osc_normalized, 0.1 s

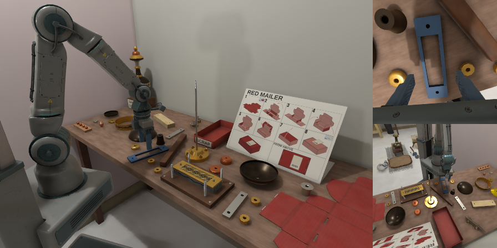R 324 -204 62, -1 0 -100, -65 -76 0, 70. Base. Camera -451 -653 528, 87 29 -40, 31 -95 -3

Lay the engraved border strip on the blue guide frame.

[-0.045, -0.090, 0.079, -0.002, -0.001, -0.144, -0.27, 0.000, 0.000, 0.000]
